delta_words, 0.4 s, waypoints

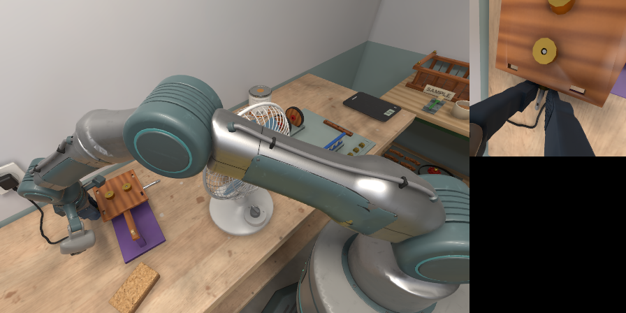R -448 596 376, -15 95 26, 52 30 -80, 17. Base. Camera 658, -3 70 71, 100 4 0

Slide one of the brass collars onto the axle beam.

R right 0 tipaway 0 open 15 B500500500
